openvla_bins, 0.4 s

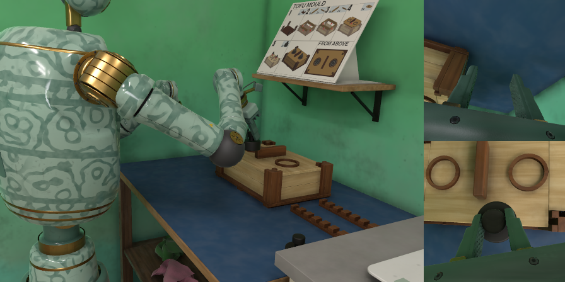R 129 -20 1316, 39 74 54, 65 19 -73, 29. L -90 -2 1520, 35 83 44, -55 -20 81, 46. Base. Camera 1307, 2 -97 -23

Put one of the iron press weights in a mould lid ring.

128 113 183 129 108 124 44 128 128 128 128 128 128 106 128 128 128
